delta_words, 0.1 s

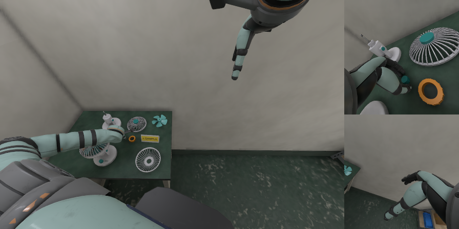R 152 134 279, 0 100 0, 38 0 93, 81, tips 13 -10 103, 18 89 104, 3 90 105. L -319 648 412, 8 99 9, 64 2 -77, 32, tips 13 -17 104, 18 -62 105, 4 -62 105. Base. Camera 665, -1 74 67, 100 2 0

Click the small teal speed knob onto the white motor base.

R right 0 tipaway 0 L down 3 open 1t500500500i500499500m500500499 B500500500
